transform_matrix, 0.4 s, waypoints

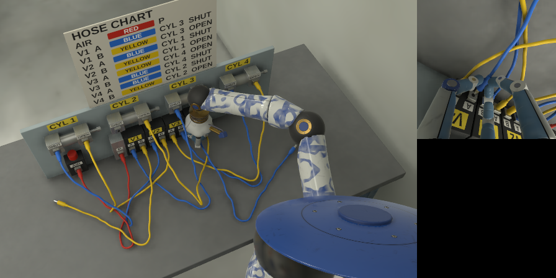R 631 106 71, 11 0 -99, -8 100 -1, 7, tips 0 -15 145, 7 7 144, -4 8 143. Base. Camera -217 440 1387, 52 -23 -82, -42 -91 -1
matrix: -0.990 -0.081 0.115 0.631 -0.081 0.997 0.004 0.106 -0.115 -0.005 -0.993 0.071; gripper: 0.007; thumb: 0.000 -0.015 0.145; index: 0.007 0.007 0.144; middle: -0.004 0.008 0.143
base: 0.000 0.000 0.000

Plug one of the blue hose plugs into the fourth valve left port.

matrix: -0.990 -0.080 0.119 0.633 -0.080 0.997 0.004 0.108 -0.119 -0.005 -0.993 0.068; gripper: 0.000; thumb: 0.000 0.002 0.136; index: -0.005 -0.002 0.136; middle: 0.004 -0.004 0.135
